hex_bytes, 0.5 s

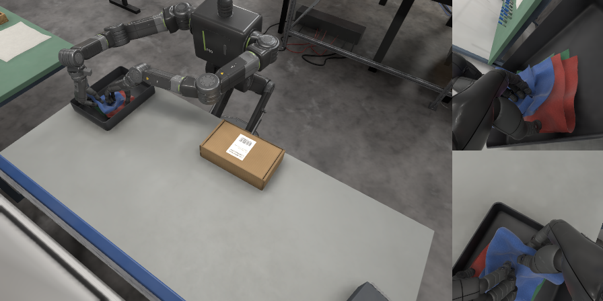R -539 975 974, 46 84 28, -47 49 -73, 0, tips 20 41 125, 20 56 127, 8 50 127, -12 44 120, -28 49 109. L -461 999 1007, -19 96 -20, 93 12 -34, 50, tips 15 -14 124, 21 -79 126, 4 -79 125, -13 -80 122, -27 -82 109. Base. Camera 1883, 2 80 59, 100 -3 0

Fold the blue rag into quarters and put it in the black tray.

800800800800800800FFF8008008008008008008008008008008008008008008007F77FE7E28008008009907FF7B08007FF8428008008418018008428007FF842800800800800
